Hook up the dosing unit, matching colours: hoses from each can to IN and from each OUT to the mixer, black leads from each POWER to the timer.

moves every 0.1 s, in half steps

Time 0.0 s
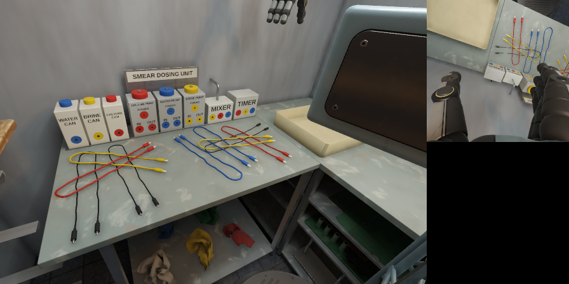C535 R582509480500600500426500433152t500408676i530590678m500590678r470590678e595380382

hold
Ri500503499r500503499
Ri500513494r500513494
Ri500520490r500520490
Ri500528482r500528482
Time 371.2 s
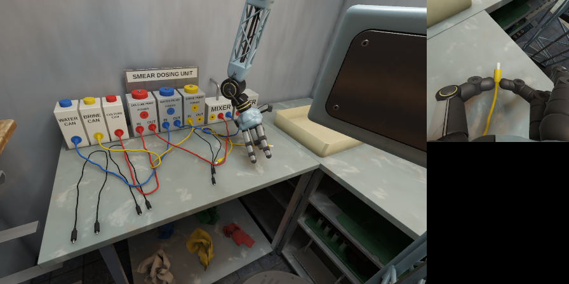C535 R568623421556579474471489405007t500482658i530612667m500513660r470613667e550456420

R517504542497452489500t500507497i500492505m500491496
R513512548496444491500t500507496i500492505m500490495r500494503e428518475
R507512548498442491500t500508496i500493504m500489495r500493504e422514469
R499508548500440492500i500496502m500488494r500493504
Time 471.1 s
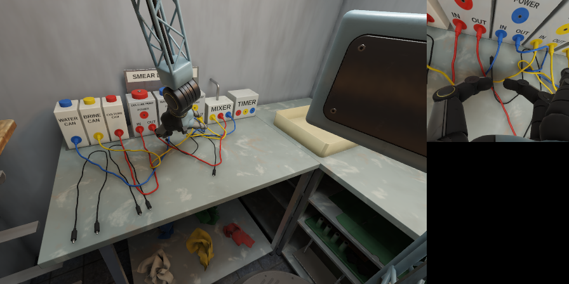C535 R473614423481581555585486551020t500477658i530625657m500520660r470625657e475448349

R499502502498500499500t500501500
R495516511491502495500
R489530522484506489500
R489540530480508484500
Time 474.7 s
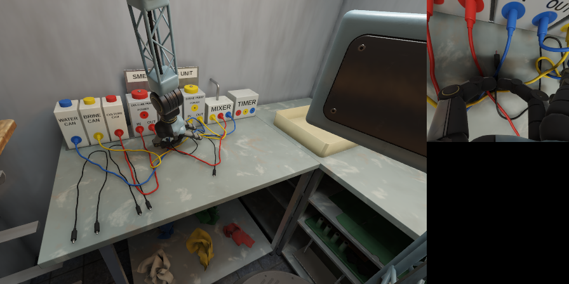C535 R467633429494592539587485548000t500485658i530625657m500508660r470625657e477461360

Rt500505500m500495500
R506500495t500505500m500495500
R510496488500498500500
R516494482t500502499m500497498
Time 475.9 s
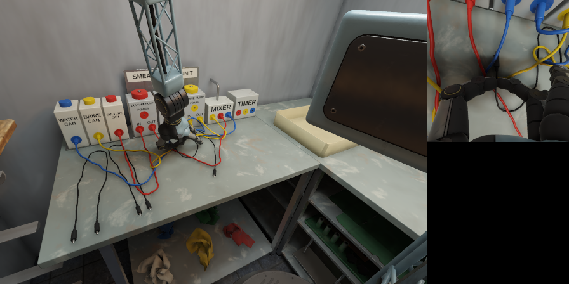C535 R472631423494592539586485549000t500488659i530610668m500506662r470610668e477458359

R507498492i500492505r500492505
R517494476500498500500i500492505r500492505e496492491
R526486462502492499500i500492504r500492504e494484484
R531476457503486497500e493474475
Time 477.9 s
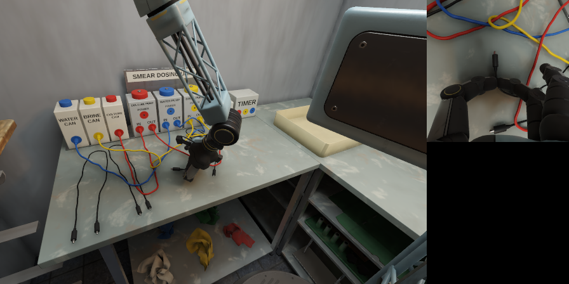C535 R490633390458586529517476596000t500488659i530595676m500506662r470595676e473469352

hold
hold
hold
hold
hold
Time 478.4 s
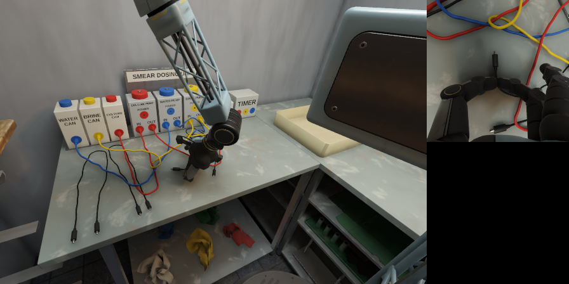C535 R490633390458586529517476596000t500488659i530595676m500506662r470595676e473469352

R502498499499482502500
R503498497501464504500e506522514
R506498495500452508500
R506498495500446508500e509534526
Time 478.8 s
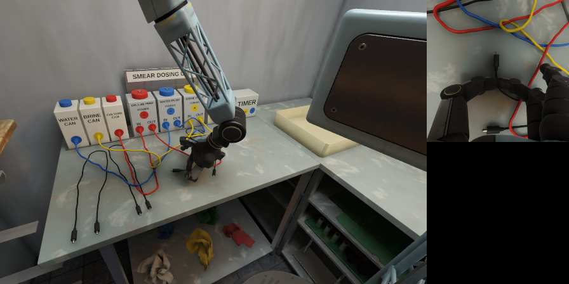C535 R490633389450584519496476597000t500488659i530594676m500506662r470595676e474473355

R506500495498442508500e512536524
R505502497498442508500e510534522
R505502497496450507500e509534517
R502502499496458507500
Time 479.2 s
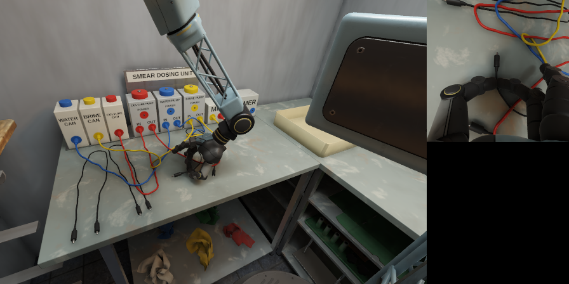C535 R491633388443582495458476588000t500488659i530594676m500506661r470595676e476480359

R501500498497472503500
R502502501499488502500
R500500500499496502500
hold
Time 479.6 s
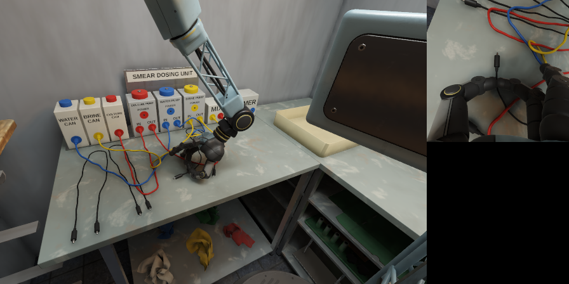C535 R491634387442581486447476581000t500488659i530594676m500506661r470595676e477482360

hold
hold
hold
hold
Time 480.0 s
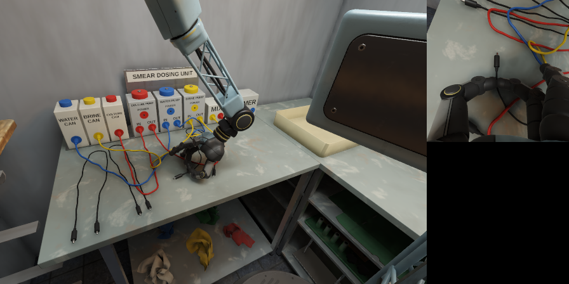C535 R491633387442580486447476582000t500488659i530594676m500506661r470595676e477482360

Rt500505496i500505498m500491494r500504498
Rt500498498i500515492m500502497r500515492
Rt500492499i500525485m500511498r500526484
Rt500491499m500514499r500521487
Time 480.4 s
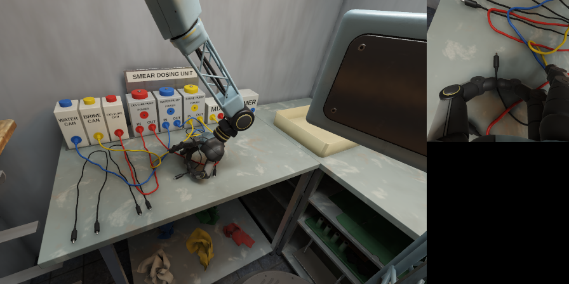C535 R491633387442580486447476582000t500486658i530608669m500508659r470608669e477482360

Ri500515489r500515489
Ri500508493r500508494
hold
hold
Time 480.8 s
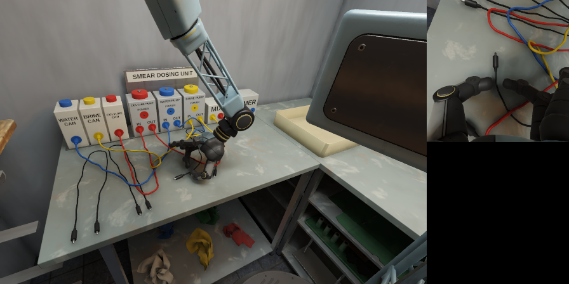C535 R491633387442580486447476582018t500479657i530623658m500520660r470624657e477482360

hold
hold
R493500496496496499500i500501500
R486502490492494498500
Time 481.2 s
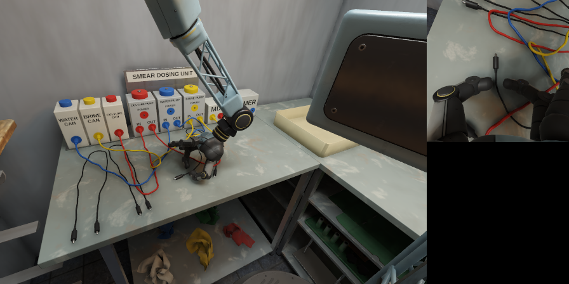C535 R490634386443580483446478581018t500478657i530625657m500520660r470624658e477482360

R481502486490492497500
R479502486488492497500e496498493
R479504486488492497500e496502493
R483506487490492497500e497504495
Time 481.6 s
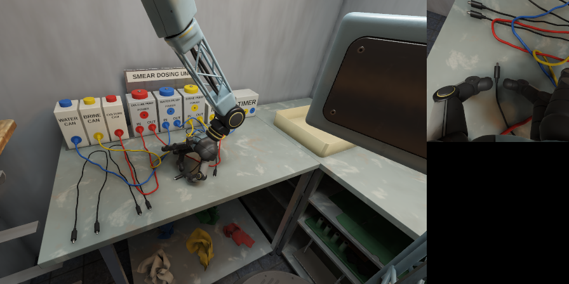C535 R486635383446580474441486579019t500478657i530625657m500520660r470624658e476482359

R488508492492494498500
R493508496
R499508498
R498506499t500500501
R498506499t500499502
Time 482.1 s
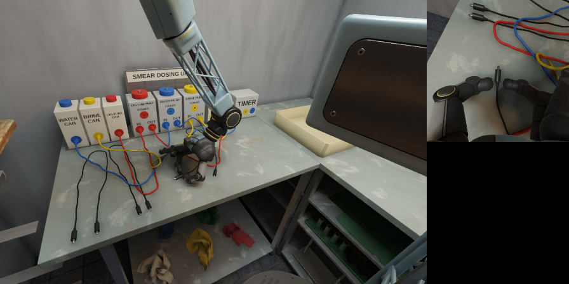C535 R485635382447580471439489578018t500479656i530625657m500520660r470624658e476483359

R498506499499500502500
Rt500499503
Rr500502498
hold
R496502501t500498503r500501499
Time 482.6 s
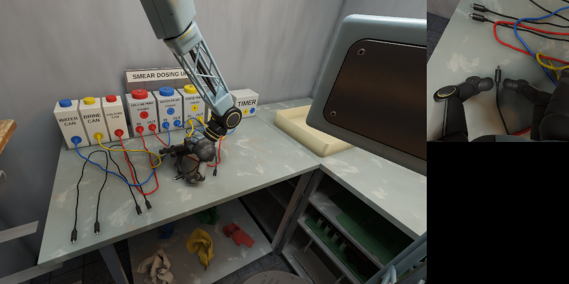C535 R485635382447580470439489578017t500479656i530625657m500520660r470624658e476483359

R496500501t500497504
R494500500
Rr500502498
R496506499
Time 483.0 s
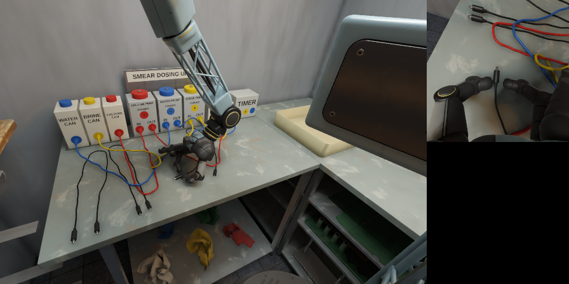C535 R484635382447579470439489578019t500478659i530625657m500520660r470623658e476482359

R498510499
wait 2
Rt500500501m500498500r500502498
Rt500504500m500495500
hold
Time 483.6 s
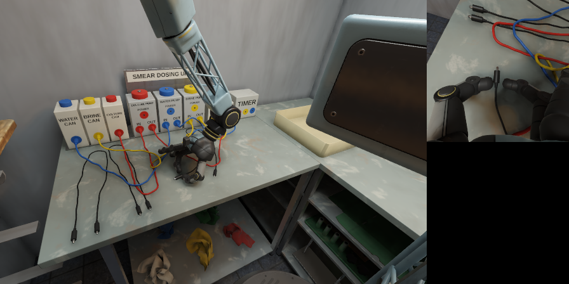C535 R484635382447580470439489578016t500479658i530625657m500518660r470623658e476482359

Rt500504500m500495500
Rt500503500m500495500
Rt500503501m500495500
Rm500495500
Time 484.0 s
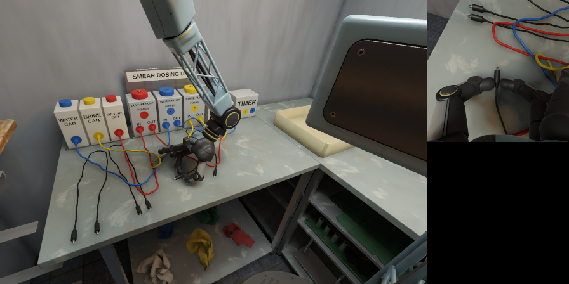C535 R484635382447580470439489579008t500482657i530625657m500513660r470623658e476482359

Rt500498501m500499500
Rt500500499i500497502m500497498r500499500
Ri500494505m500497497r500496503
Rt500502500i500493506m500496498r500494505
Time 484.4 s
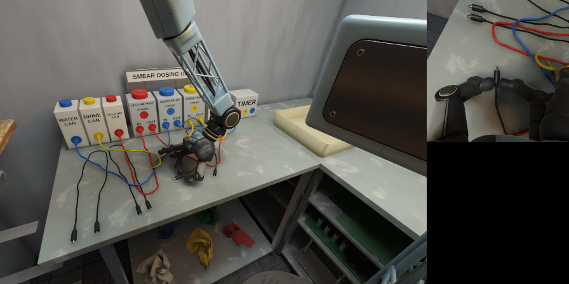C535 R484635382447579471439489579006t500482656i530622659m500511660r470621660e476482359

Ri500492506r500494505
Ri500492506
Ri500492506r500495504
Ri500492505r500495504
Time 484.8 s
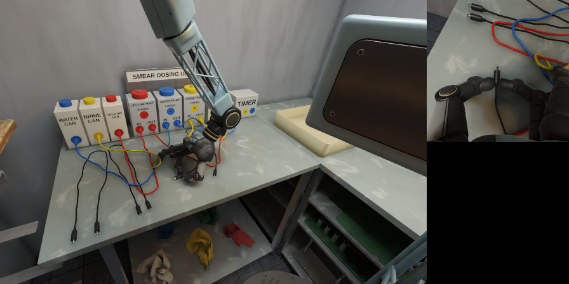C535 R484635382447579471439488578006t500482657i530613666m500511660r470619662e476482359

R501504498t500505499m500494497
R498494499t500512494i500498501m500482489r500496503
R498480501498502499500t500520488i500498501m500471478r500496503
R491466510498510501500t500523484i500495503m500465471r500495504e496470499
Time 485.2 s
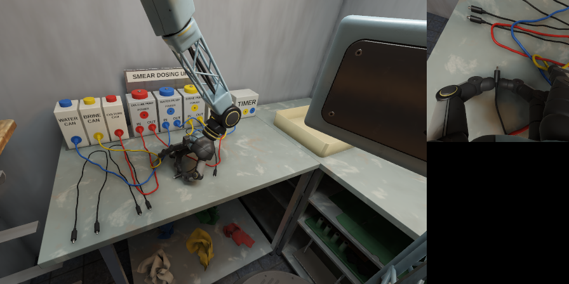C535 R484633383446580472440488579005t500483658i530607670m500511660r470613667e476480359

R483458522499518502500t500522485i500492505m500466473r500497502
R475458536503530505500t500520487i500492505m500469477r500496503
R471460548505542506500t500517489i500491504m500473481r500493504
R474460553503550505500t500514491i500491504m500478485r500493504e506446508
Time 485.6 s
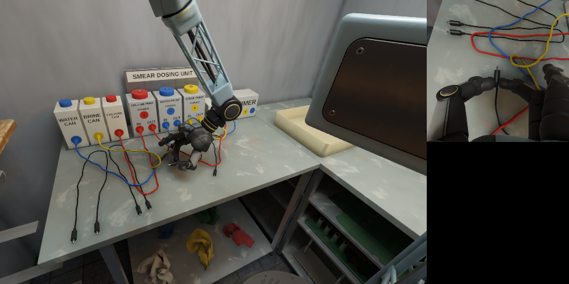C535 R478624390439578485459485590005t500483658i530598675m500511661r470608670e477470361

R478462552501556502500t500516490i500494502m500475483r500496502e507450504
R481468551501558502500t500518488m500472480r500497502e503452497
R483470551504558501500t500520486m500469476r500497502
R485470552502558501500t500523484i500501500m500466472r500497501
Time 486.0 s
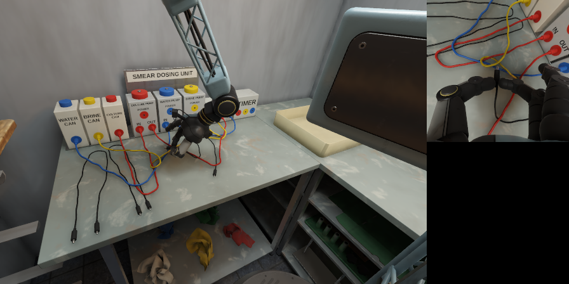C535 R474617402437577513500483599005t500483658i530592677m500511661r470602674e478459361

R489474553500560500500t500525482m500463469r500500499e499452483
R491476560501560498500i500501500r500501499e498458479
R492476564501558498500r500497501e498460479
R492480569499558498500m500463468r500495502e501466484
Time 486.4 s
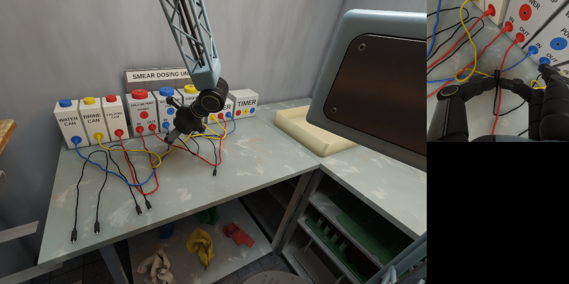C535 R472611416449577538542484589005t500484658i530594677m500511661r470601674e479450358

R493484575499558498500e499472483
R492488579499556498500i500501499r500496502e496484484
R489492580498554499500e492494483
R487496580498548499500e491508487
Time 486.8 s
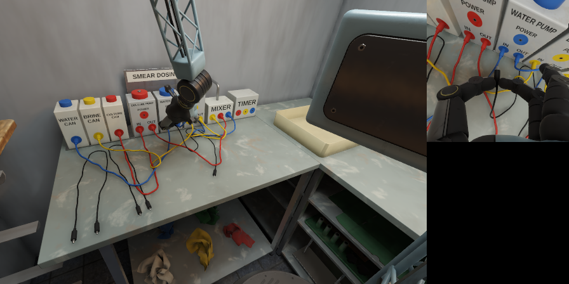C535 R471608433469578554575486564004t500484658i530594676m500511661r470595676e479446357

R486498575497542497500e491514489
R488498563497530497500
R489498545499520498500
R492498527t500523482i500499501m500465470r500499500
